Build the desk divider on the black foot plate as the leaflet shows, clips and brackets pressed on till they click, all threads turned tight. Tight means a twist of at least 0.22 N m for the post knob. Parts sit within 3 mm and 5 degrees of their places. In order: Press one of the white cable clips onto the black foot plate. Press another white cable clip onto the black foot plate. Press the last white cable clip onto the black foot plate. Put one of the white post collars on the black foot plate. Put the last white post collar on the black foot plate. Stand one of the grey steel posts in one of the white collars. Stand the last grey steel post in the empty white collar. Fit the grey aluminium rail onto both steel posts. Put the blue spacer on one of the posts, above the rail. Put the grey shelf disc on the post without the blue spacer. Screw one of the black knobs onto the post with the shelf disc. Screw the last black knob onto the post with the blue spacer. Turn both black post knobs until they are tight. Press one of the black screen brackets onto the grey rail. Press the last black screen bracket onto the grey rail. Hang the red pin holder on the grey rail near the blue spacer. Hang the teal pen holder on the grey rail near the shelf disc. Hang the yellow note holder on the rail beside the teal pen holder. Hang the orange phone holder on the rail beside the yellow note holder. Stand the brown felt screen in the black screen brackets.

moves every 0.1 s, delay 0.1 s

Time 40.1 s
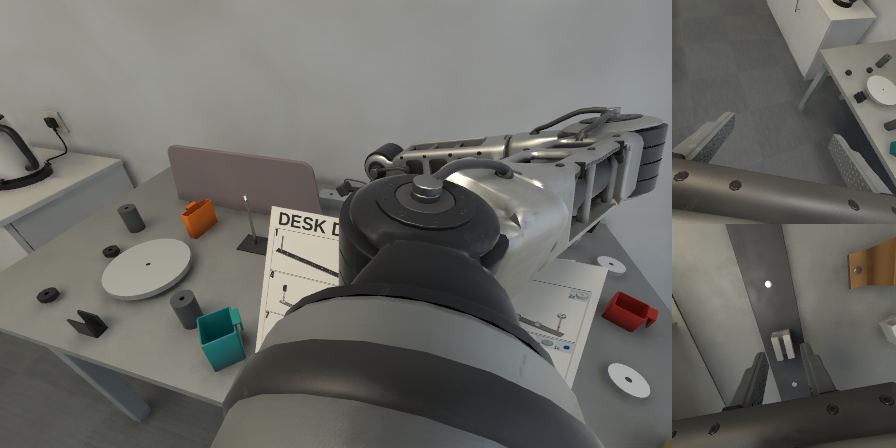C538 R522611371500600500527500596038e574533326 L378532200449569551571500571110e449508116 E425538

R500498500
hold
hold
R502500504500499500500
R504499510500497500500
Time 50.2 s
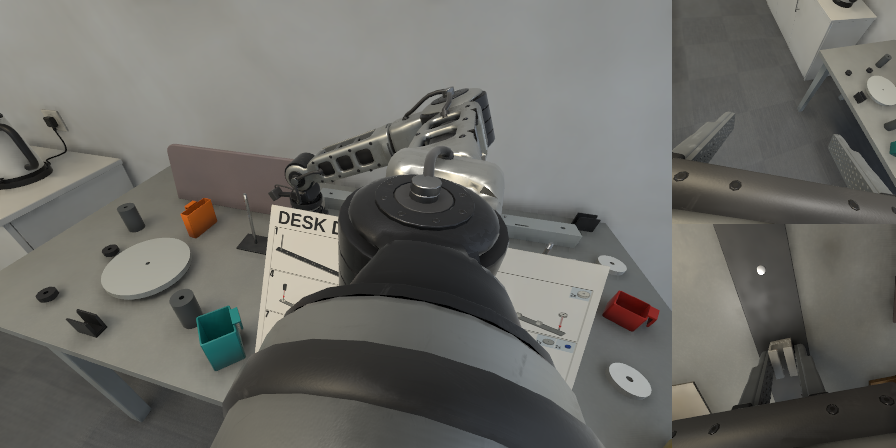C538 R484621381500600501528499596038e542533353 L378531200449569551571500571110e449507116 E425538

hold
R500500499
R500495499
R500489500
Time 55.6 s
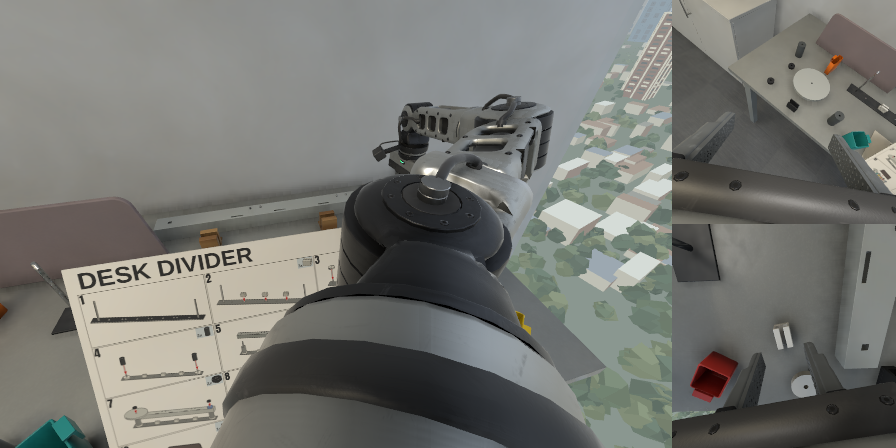C538 R545605414500600500456500590046e557535344 L378531200449569551571500571110e449507116 E425538

R500504500
R500509500
R499516499
R499522499500501500500
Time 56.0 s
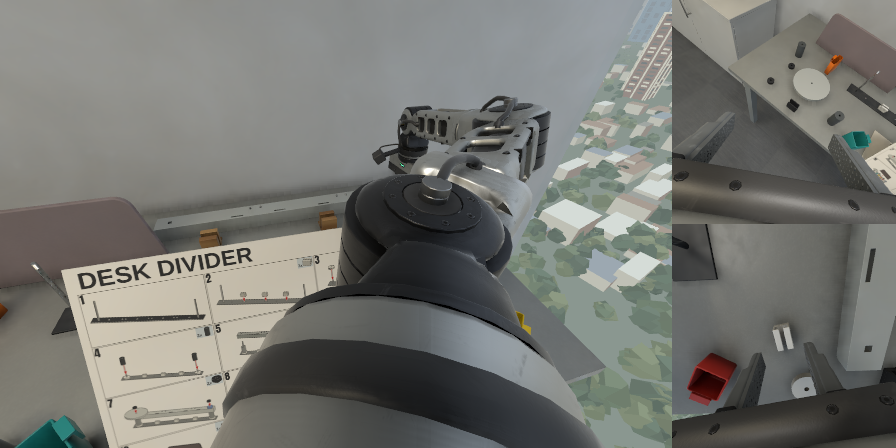C538 R545607413500600500456500590046e557535344 L378531200449569551571500571110e449507116 E425538

R499522500
R499518500
R499516500
R500515500
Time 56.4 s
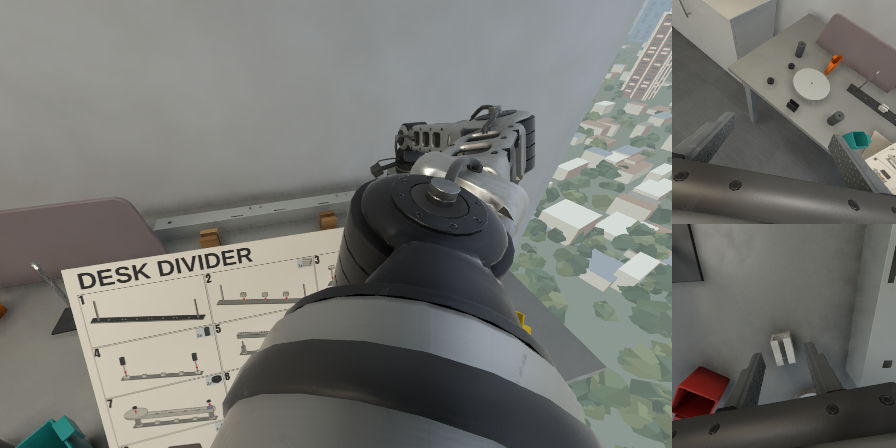C538 R545616413500600500457500590046e555538345 L378531200449570551571500571110e449507116 E425538

R500513500e497510501
R500510500e498508500
hold
R500501500
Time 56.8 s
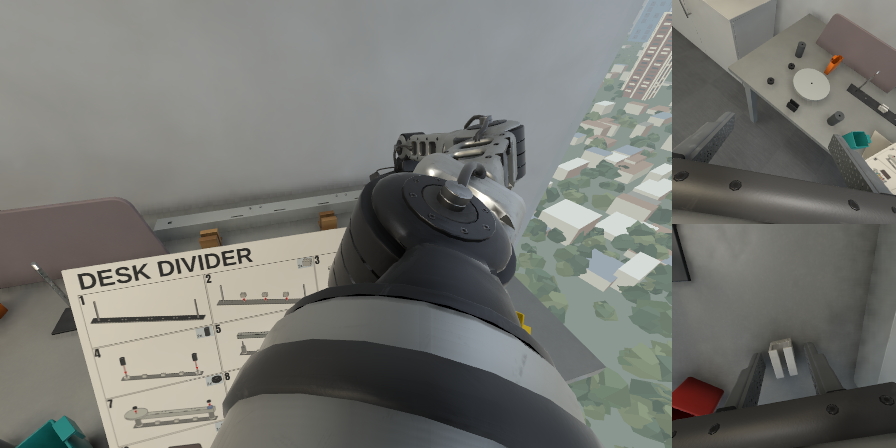C538 R545622413500600500457500590046e553541346 L378531200449569551571500571110e449507116 E425538

hold
hold
R500500500500500500469
hold
hold
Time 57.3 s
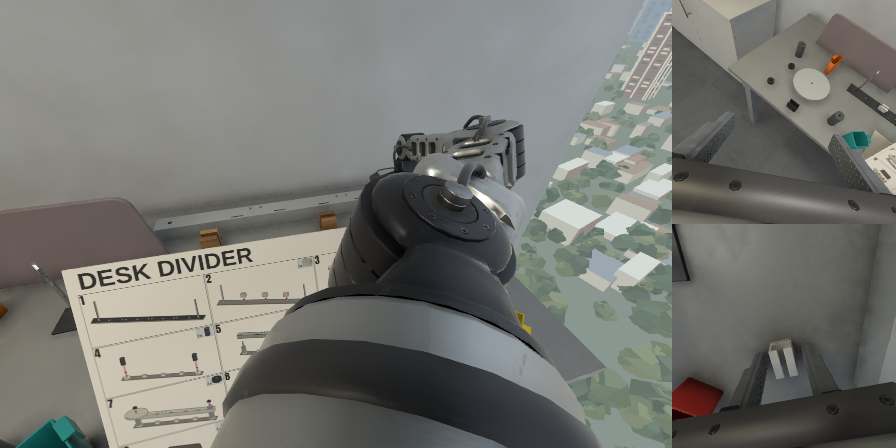C538 R545622413500600500457500590026e553541346 L378531200449570551571500571110e449507116 E425538

hold
R500498500
R500494500
R500487500500500500490
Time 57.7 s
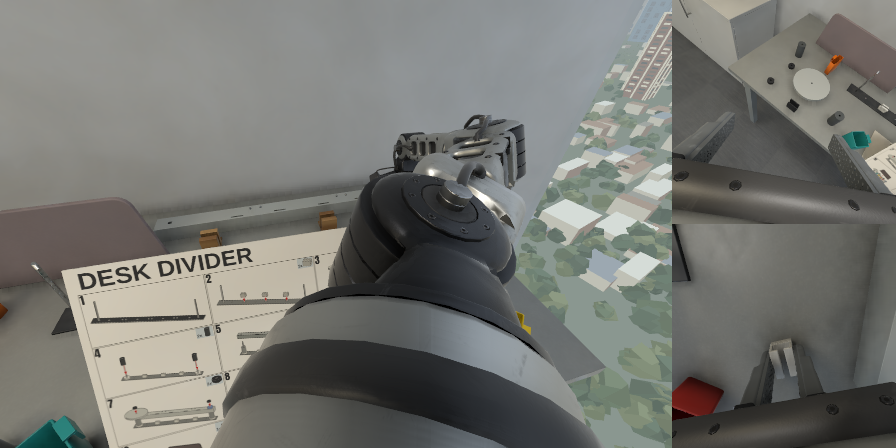C538 R545621413500600500457500590023e553541346 L378531200449570551571500571110e449507116 E425538

R501480500
R500479500
R500484500
R500491500
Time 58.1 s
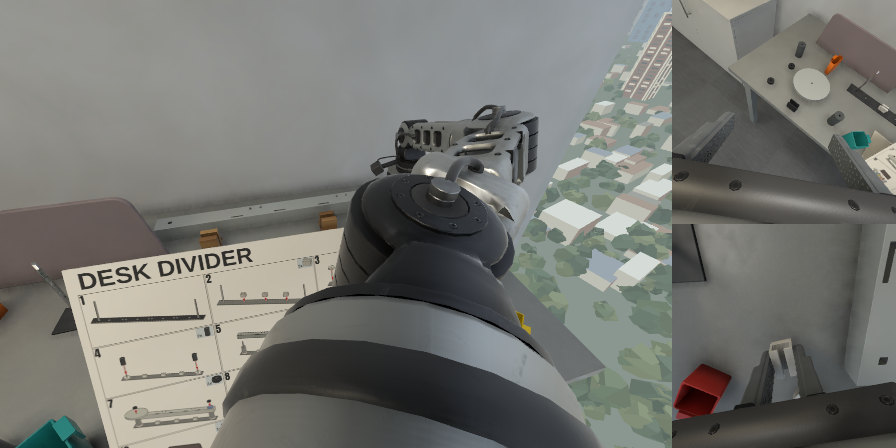C538 R545613413500600500457500590023e555538345 L378531200449569551571500571110e449507116 E425538

hold
hold
hold
R495499499
R490497498500501500500
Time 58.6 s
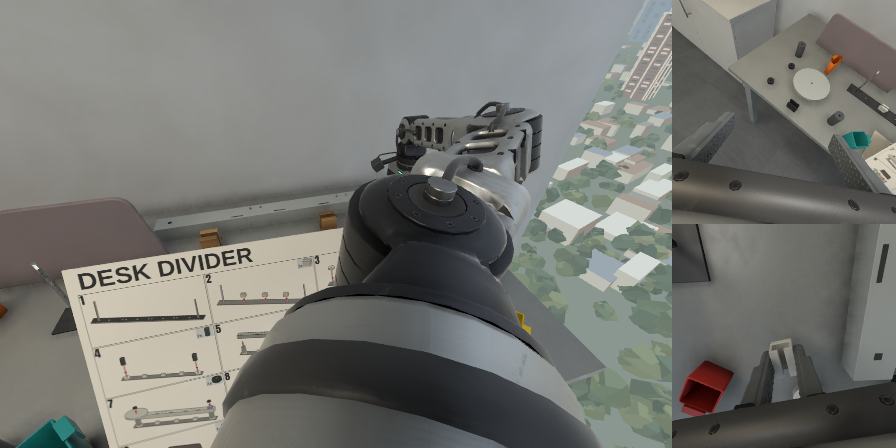C538 R545612413500600500457500590023e556537345 L378531200449570551571500571110e449507116 E425538

R481495498
R473493497500502500500
R462490495500502500500
R456487493500503501500e495499504
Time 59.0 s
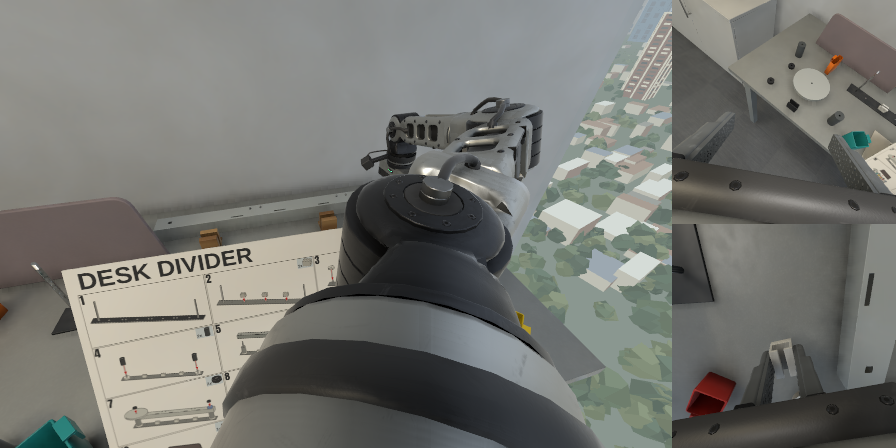C538 R537610412500600500459500591023e555535345 L378531200449570551571500571110e449507116 E425538

R452487491500503501500
R452489488500503500500
R454493481499503500500
R457496474499503500500
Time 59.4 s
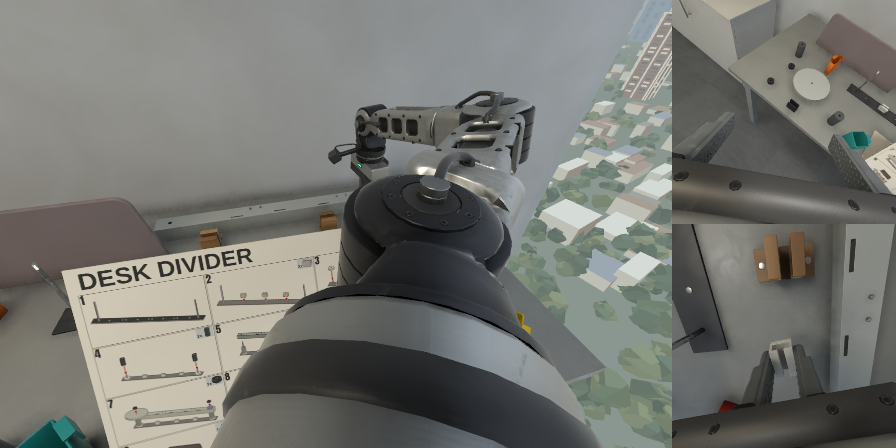C538 R517604408500600500463500593023e552534347 L378531200449569551571500571110e449507116 E425538

R462500467500503500500e501501499
R467504462500504500500
R475509458500504501500
R481514455499503500500
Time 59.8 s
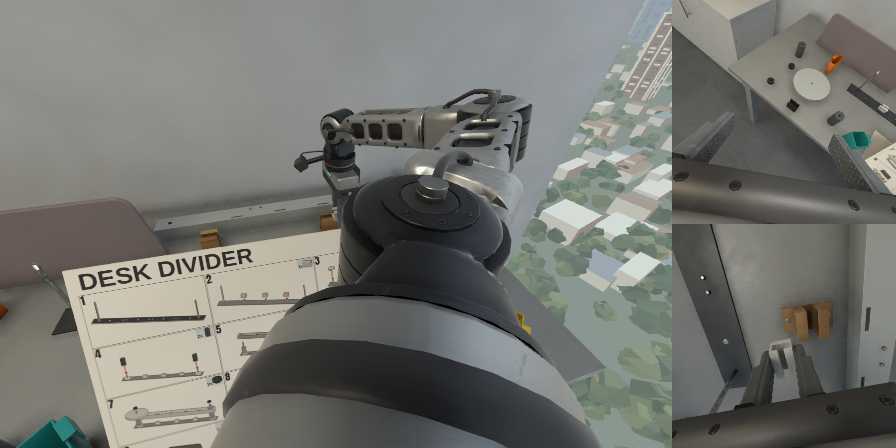C538 R500604395501600500467500594023e552533347 L378532200449570551571500571110e449507116 E425538

R486517454499503500500e507501495
R489517456500503500500e505503496
R491515462500503501500
R493512469
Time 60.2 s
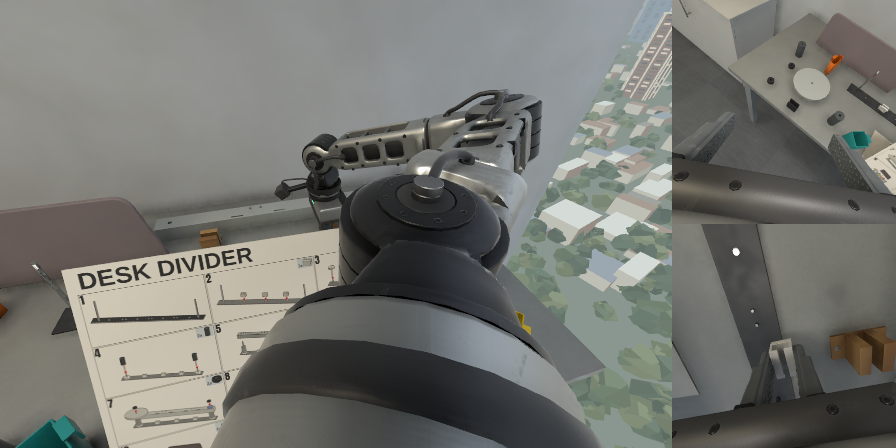C538 R493611375501600500471500596023e555533346 L378532200449570551571500571110e449507116 E425538

R496508479499501500500
R497504487
R498502494500501500500
hold
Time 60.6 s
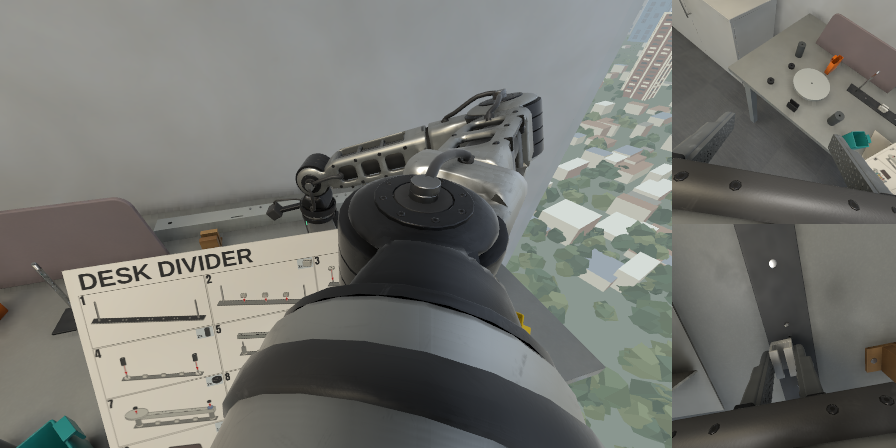C538 R491615365500600500473500596023e555533346 L378532200449570551571500571110e449507116 E425538

hold
hold
R497502502
R494504503
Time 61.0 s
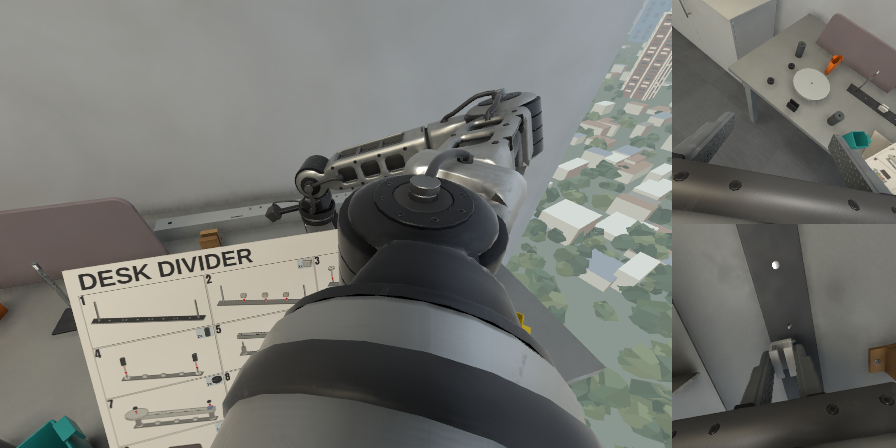C538 R491615365500600500474500597023e555533346 L378532200449569551571500571110e449507116 E425538

R491505505
R489507506
R492509504
R497509501
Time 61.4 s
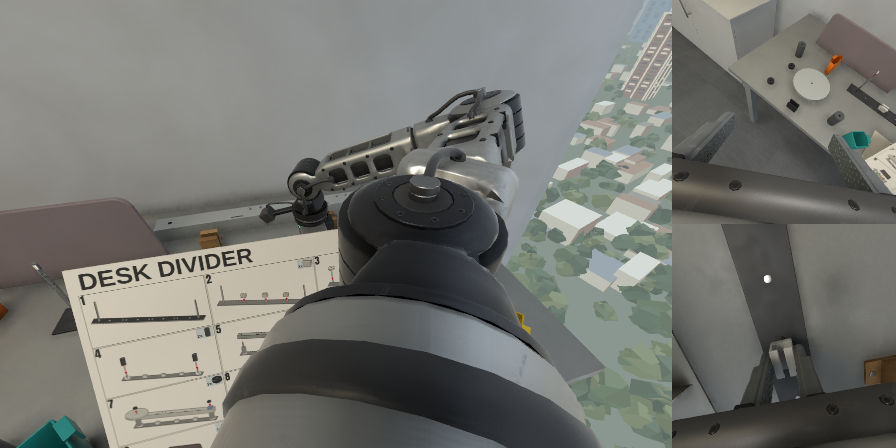C538 R487618367500600500474500597023e550533349 L378532200449569551571500571110e449507116 E425538

R500508500
R500506500
R500504500
hold
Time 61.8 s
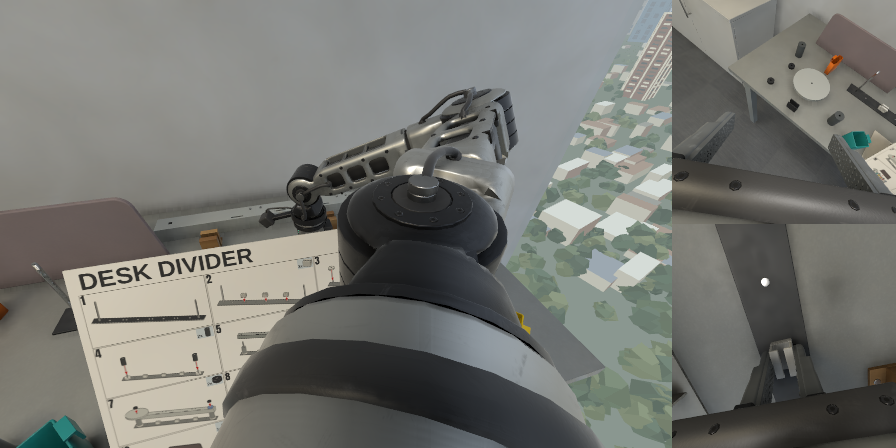C538 R486620367500600500474500597023e548533350 L378532200449569551571500571110e449508116 E425538

hold
R500506500
R500508500
R500511500
R501514500499500500500
R501516500
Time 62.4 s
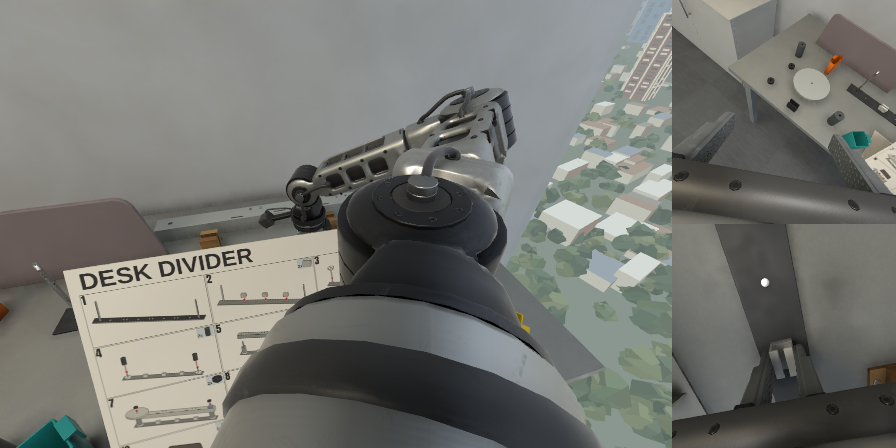C538 R486621368500600501474499597023e548533351 L378532200449569551571500571110e448508116 E425538

R501518500
hold
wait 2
R501515500
R501512500
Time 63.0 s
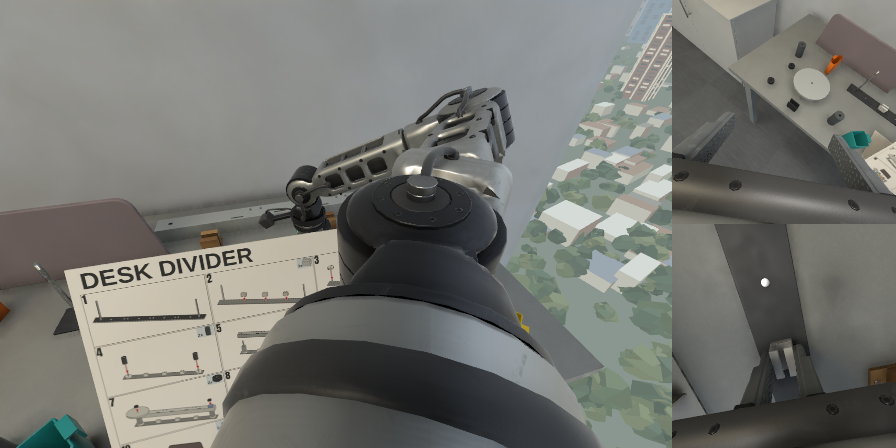C538 R486621368500600500474500597023e547533351 L378532200449569551571500571110e448508117 E425538

R501508500e499503500
R501503500e501504499
R500500500
R500497500
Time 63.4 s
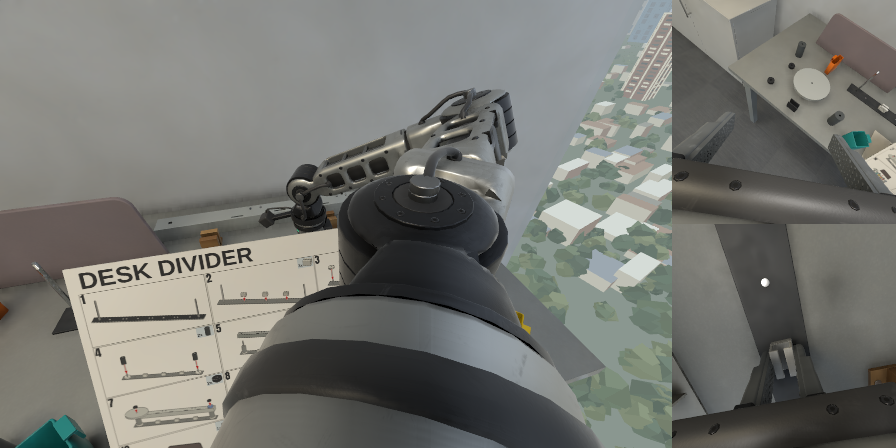C538 R486620367500600500474500597023e549533350 L378531200449569551571500571110e449507116 E425538

hold
hold
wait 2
R500498500
R500500500500500500515
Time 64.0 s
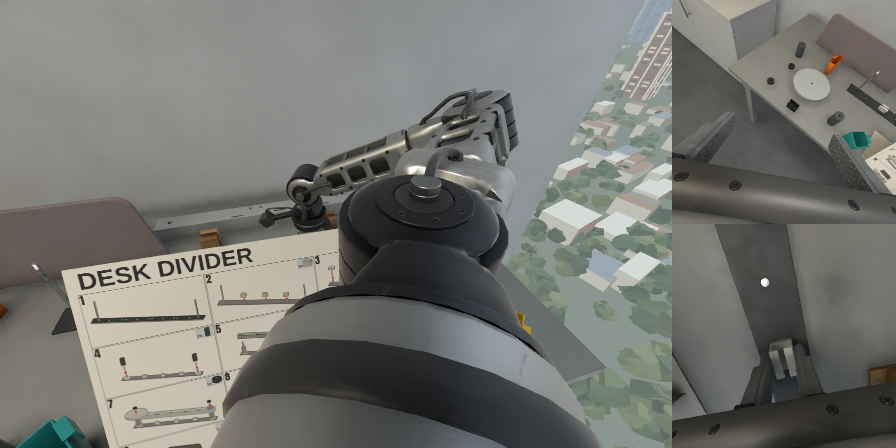C538 R486620367500600500474500597023e549533349 L378531200449570551571500571110e449507116 E425538

hold
R501501500
hold
hold
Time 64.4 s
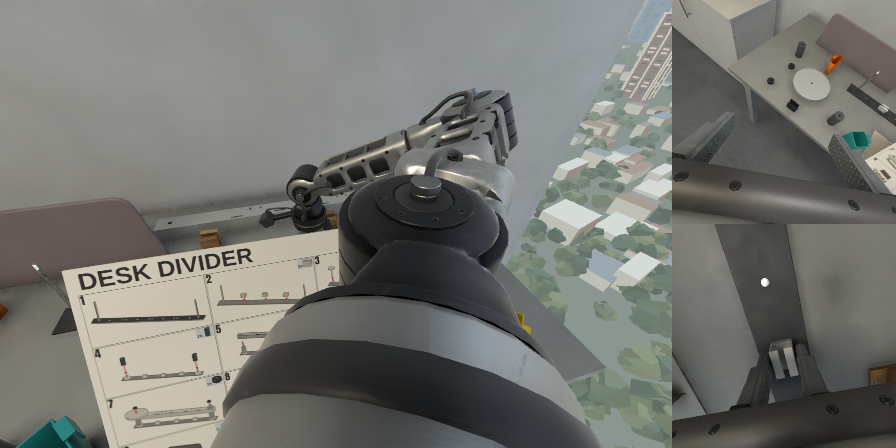C538 R487620367500600500474500597038e549533350 L378531200449569551571500571110e449507116 E425538

R500500500
R500499500
R500495500
R500489500
R500480500
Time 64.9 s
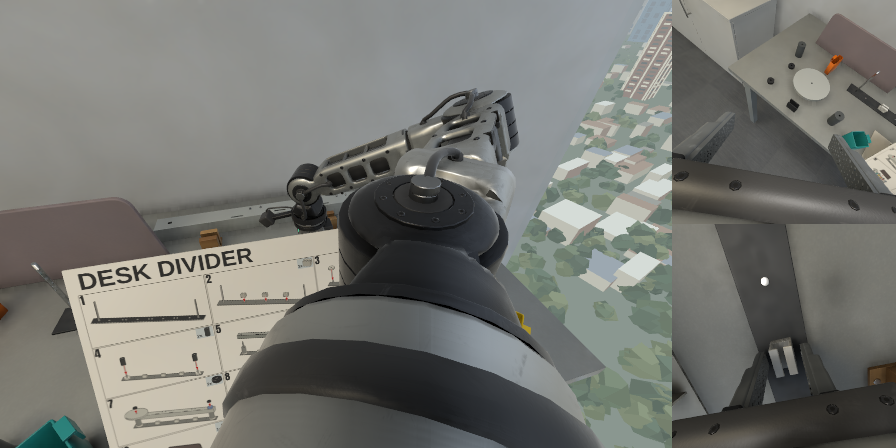C538 R487619367500600500474500597038e549533349 L378531200449570551571500571110e449507116 E425538

R499474500
R500477500
R500485500
R500493500
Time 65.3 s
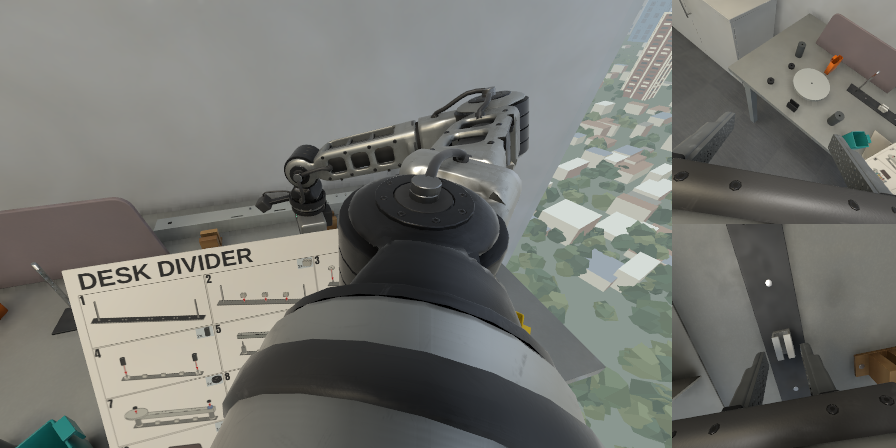C538 R487610367500600500474500597038e552533348 L378531200449569551571500571110e449507116 E425538

hold
hold
hold
hold
R503498502500503501500
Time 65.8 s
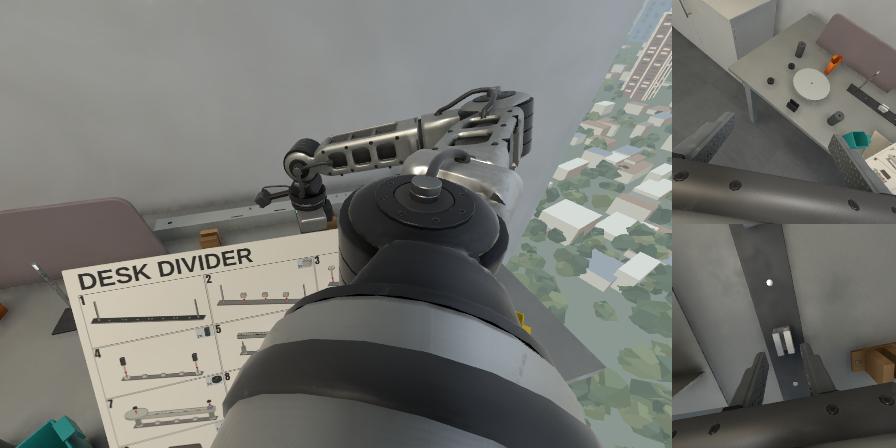C538 R487608367500600500474500597038e553532347 L378531200449570551571500571110e449507116 E425538

R506496505500507502500e508504494
R511493509500511504500e515506489
R515491512501515506538
R518489513501517507500
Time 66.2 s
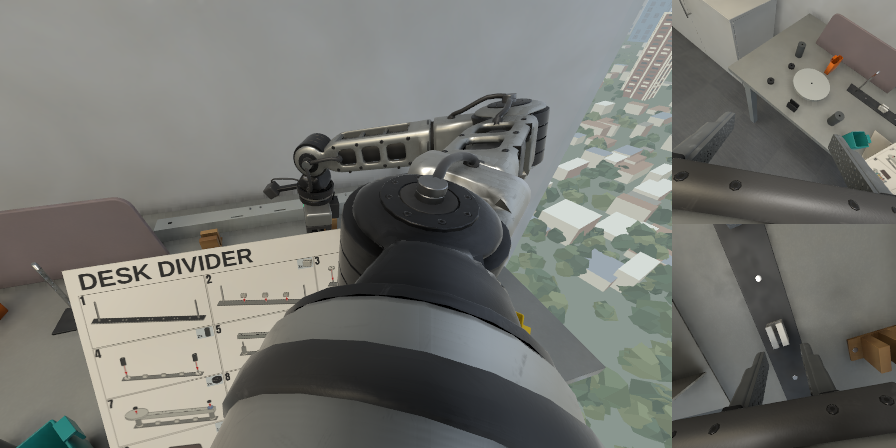C538 R490606370496600500486499599038e556534345 L378532200449569551571500571110e449508116 E425538

R517489513501517506500
R517489514501517506500
R517489514501517507500
R518489513502517507500e516505482
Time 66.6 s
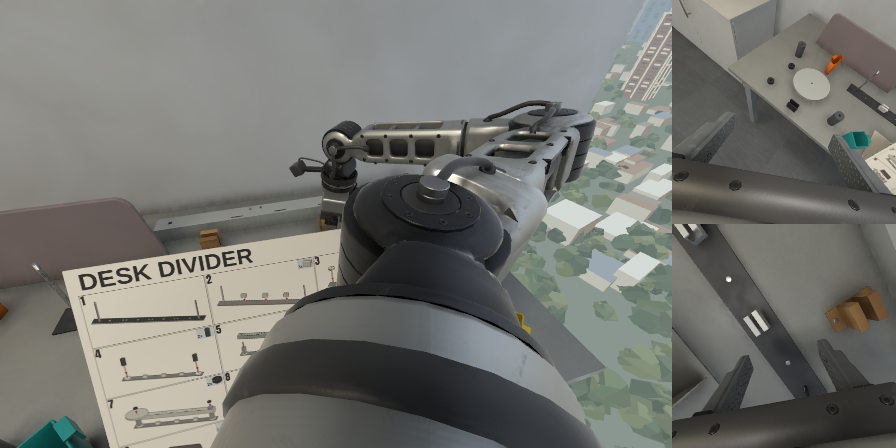C538 R498601376487599504513497599076e565535337 L378532200449570551571500571110e449508116 E425538

R518489513502518506500e514506483
R517490514501518506500
R518491515502517506500
R519492515503517506500
